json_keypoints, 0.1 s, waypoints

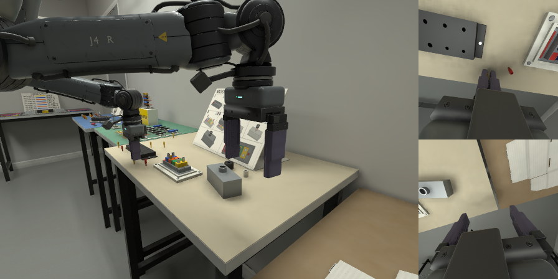R 268 -369 155, 0 0 -100, -14 -99 0, 94. L 236 159 31, 0 0 -100, 0 -100 0, 7. Base. Camera 2 -600 280, 59 77 -25, 79 -61 -2
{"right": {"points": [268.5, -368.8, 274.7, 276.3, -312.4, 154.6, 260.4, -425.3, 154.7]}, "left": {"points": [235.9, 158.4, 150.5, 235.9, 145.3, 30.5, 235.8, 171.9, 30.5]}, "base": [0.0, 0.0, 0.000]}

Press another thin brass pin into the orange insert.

{"left": {"points": [235.3, 158.7, 150.8, 235.7, 148.1, 30.8, 235.8, 168.5, 30.8]}, "base": [-0.2, 0.6, 0.000]}
